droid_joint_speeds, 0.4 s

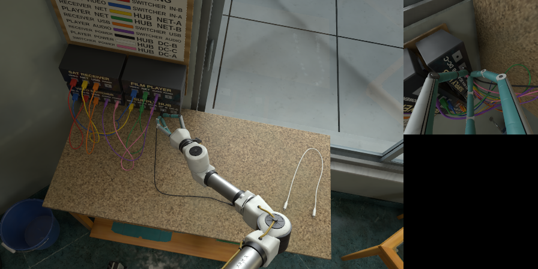R joints 67 43 -100 90 -12 -12 -27, 745 -32 183, 70 57 -44, -71 58 -39, 6, tips 0 -15 200, 6 3 199, -6 3 199. Torso joints 448. Base. Camera 83 -175 1419, 45 -2 -89, 12 -99 8

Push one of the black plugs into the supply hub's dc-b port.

[-0.39, -0.11, 0.34, 0.12, -0.43, -0.68, 0.08, 0.97, 0.000, 0.000, 0.000, 0.000, 0.000, 0.000, 0.000, 0.000, 0.000, 0.000, 0.000, 0.000, 0.000]
